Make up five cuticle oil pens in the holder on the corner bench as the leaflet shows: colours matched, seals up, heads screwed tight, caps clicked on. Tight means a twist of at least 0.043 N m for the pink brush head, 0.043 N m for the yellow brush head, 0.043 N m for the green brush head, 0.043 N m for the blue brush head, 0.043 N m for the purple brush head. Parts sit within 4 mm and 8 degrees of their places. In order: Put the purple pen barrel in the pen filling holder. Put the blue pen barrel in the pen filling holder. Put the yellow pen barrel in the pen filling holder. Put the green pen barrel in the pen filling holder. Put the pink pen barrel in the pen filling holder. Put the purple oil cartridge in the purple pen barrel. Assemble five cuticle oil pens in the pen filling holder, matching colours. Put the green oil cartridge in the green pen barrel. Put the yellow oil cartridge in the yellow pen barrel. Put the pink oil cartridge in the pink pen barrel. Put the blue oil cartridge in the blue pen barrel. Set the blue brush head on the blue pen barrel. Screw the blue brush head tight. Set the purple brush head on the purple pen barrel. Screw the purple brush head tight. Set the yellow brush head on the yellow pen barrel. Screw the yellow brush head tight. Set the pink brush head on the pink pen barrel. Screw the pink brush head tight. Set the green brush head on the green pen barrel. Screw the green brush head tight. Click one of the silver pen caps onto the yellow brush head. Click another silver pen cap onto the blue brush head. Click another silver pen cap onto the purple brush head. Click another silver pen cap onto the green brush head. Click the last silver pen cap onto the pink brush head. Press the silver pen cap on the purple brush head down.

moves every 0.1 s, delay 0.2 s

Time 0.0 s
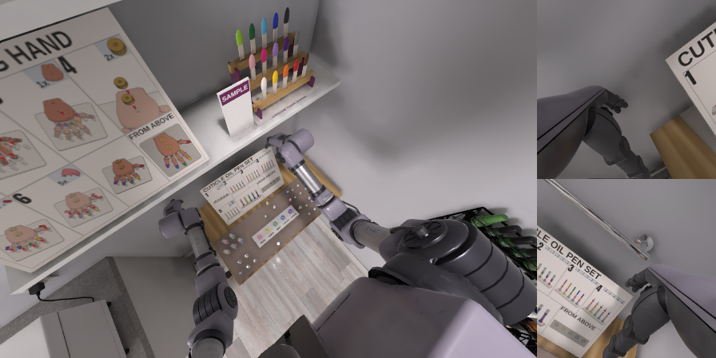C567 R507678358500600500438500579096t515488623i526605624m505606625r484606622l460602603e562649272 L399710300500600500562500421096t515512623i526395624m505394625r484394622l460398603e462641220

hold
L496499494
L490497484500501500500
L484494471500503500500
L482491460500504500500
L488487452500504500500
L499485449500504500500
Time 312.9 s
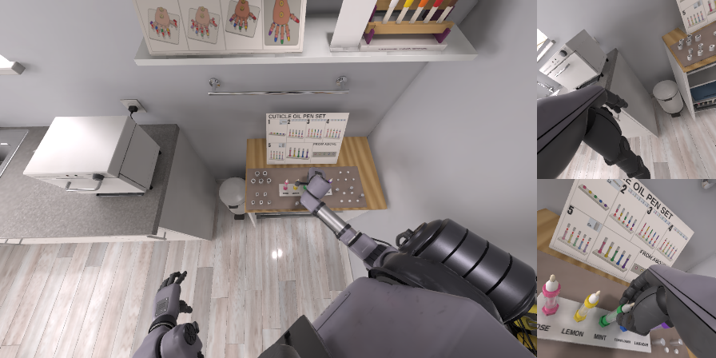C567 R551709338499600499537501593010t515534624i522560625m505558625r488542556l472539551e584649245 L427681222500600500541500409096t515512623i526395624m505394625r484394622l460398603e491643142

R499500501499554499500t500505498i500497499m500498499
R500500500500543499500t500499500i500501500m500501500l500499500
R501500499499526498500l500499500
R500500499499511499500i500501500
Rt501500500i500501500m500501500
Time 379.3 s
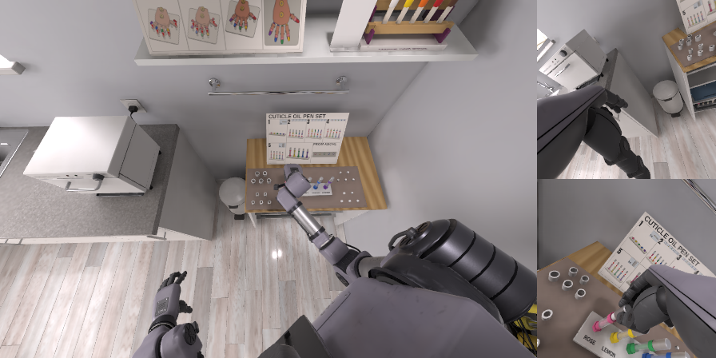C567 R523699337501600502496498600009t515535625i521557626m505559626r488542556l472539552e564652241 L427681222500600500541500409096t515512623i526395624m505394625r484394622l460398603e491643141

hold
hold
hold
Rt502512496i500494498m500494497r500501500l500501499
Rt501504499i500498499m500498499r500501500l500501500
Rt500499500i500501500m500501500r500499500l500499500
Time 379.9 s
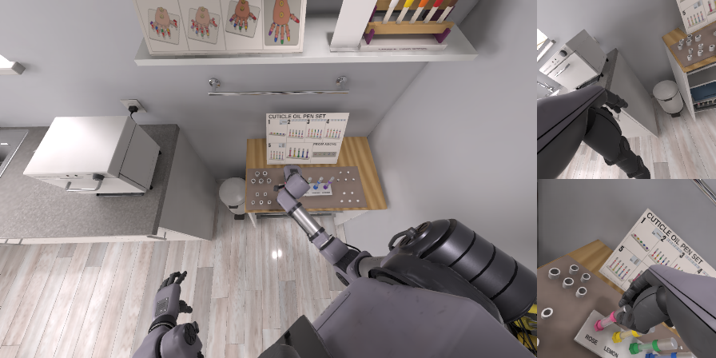C567 R523702337501600503496497600009t515535625i521557626m505559625r488542556l472539552e565652241 L427681222500600500541500409096t515512623i526395624m505394625r484394622l460398603e491643141

Rr500499500l500499501
Ri500501500m500501500
Rt500499500m500501500
Rt500497500i500503500m500503500
Rt500494500i501508500m500506500r500499503l500499502
Rt500496500i501506500m500504500r500499505l500499504
Rt500498500m500501500r500499505l500499505
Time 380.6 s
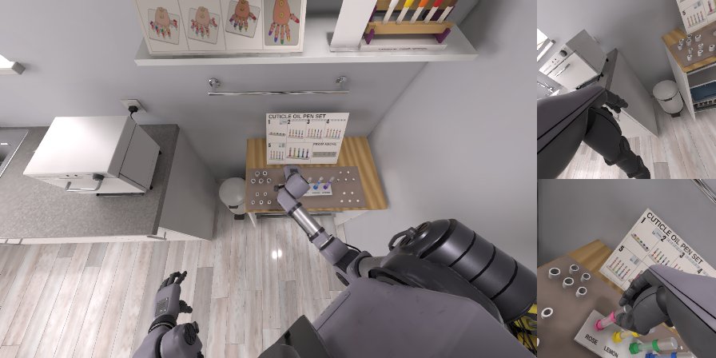C567 R523702337501600503496498600014t515532625i522560626m505562626r488542556l472539552e565652241 L427681222500600500541500409096t515512623i526395624m505394625r484394622l460398603e491643141

Ri500500499r500499506l500499505
Rt500501500r500499505
Rl500500502
Rr500500502
hold
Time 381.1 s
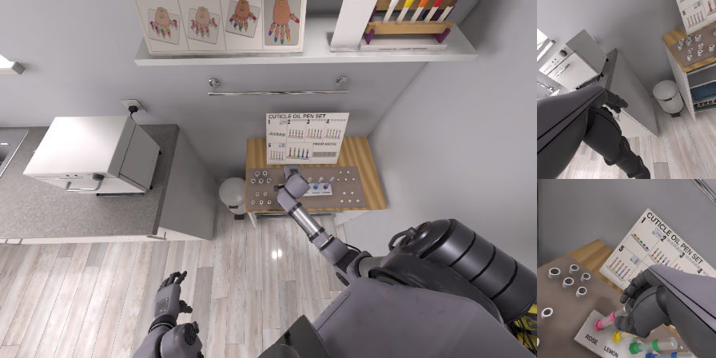C567 R523702337501600503496497600022t515528625i522565625m505565626r489540564l473537558e565652241 L427681222500600500541500409096t515512623i526395624m505394625r484394622l460398603e491643141

hold
R501500500498500500500
R502499500497500501500t500503500m500498500
Rt500506500i500497501m500494500
Rt500506500
Rt500506499i500496500m500494499
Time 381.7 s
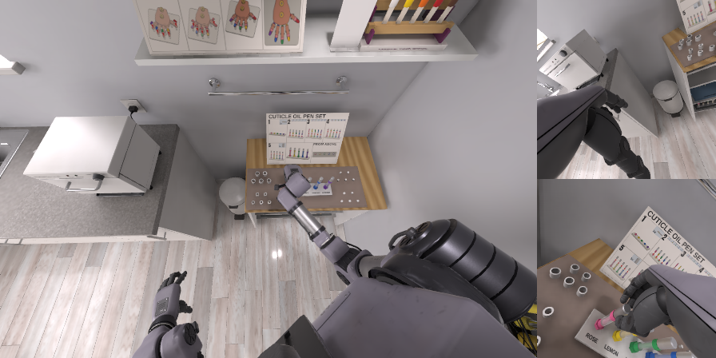C567 R523701337500600500496500600020t515530625i522565625m505564626r489540566l473538559e565652242 L427681222500600500541500409096t515512623i526395624m505394625r484394622l460398603e491643141

Rt500506500i499494500m500494500
Rt500502499i500498499m500499499
Rt501507498i500496499m500498499r500500499
Rt501513495i500495498m500496497r500500497l500500498
Rt502516495i499493498m500493497
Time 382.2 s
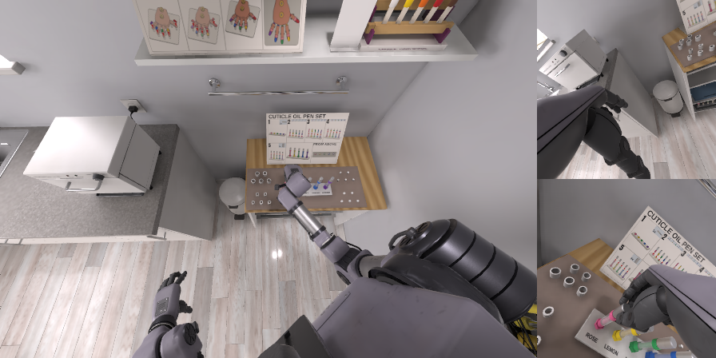C567 R523701337500600500496500600011t515534625i522562626m505558626r489540566l473538559e565652242 L427681222500600500541500409096t515512623i526395624m505394625r484394622l460398603e491643141

Rt501510497i500494498m500495498r500500497l500500497
Rr500500497
Rm500496498l500500498
Rr500500497l500500498
Rt501511496i499493498m500495498r500501497l500500498
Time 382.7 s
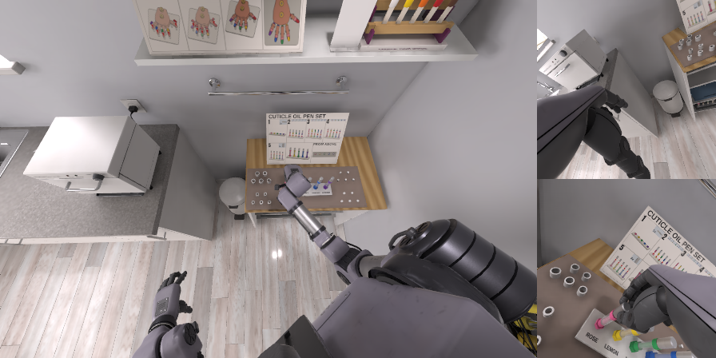C567 R523701337500600500496500600009t515536624i522562626m505558625r489540561l473538556e565652242 L427681222500600500541500409096t515512623i526395624m505394625r484394622l460398603e491643141

R500502499t501516494i499490497m500493497l500501498
R501504499t502517494r500501498l500501498
R501505499i499489497m500492497r500501498l500501498
R501506498t502518493i499489496m500491496
R501508497t502520492i499488496m500490496r500501499l500501499
